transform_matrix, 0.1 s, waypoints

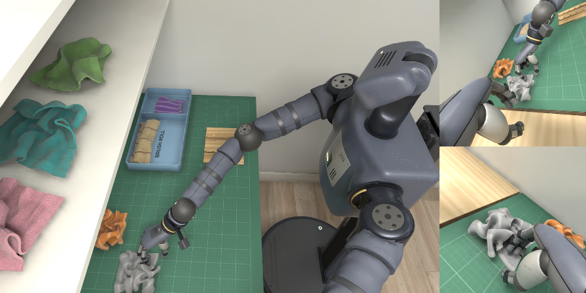R 657 189 800, 3 21 -98, 95 30 10, 30, tips 15 24 124, 24 69 126, 6 70 125, -10 40 66, -21 39 59. L 605 400 928, -5 -19 -98, -53 84 -14, 29, tips 15 -25 124, 23 -69 125, 7 -70 125, -10 -40 66, -22 -39 59. Base. Camera 427 546 1840, 3 -63 -78, -100 -5 0
right matrix: -0.311 0.950 0.034 0.657 0.931 0.298 0.210 0.189 0.189 0.097 -0.977 0.800; gripper: 0.030; thumb: 0.015 0.024 0.124; index: 0.024 0.069 0.126; middle: 0.006 0.070 0.125; ring: -0.010 0.040 0.066; little: -0.021 0.039 0.059
left matrix: -0.845 -0.532 -0.047 0.605 -0.515 0.835 -0.193 0.400 0.142 -0.139 -0.980 0.928; gripper: 0.029; thumb: 0.015 -0.025 0.124; index: 0.023 -0.069 0.125; middle: 0.007 -0.070 0.125; ring: -0.010 -0.040 0.066; little: -0.022 -0.039 0.059
base: 0.000 0.000 0.000

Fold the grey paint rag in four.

right matrix: -0.318 0.948 0.034 0.657 0.929 0.304 0.213 0.189 0.191 0.099 -0.977 0.797; gripper: 0.029; thumb: 0.015 0.025 0.124; middle: 0.006 0.069 0.125; ring: -0.010 0.040 0.065
left index: 0.023 -0.068 0.125; middle: 0.007 -0.069 0.125; ring: -0.010 -0.040 0.067; little: -0.021 -0.040 0.059
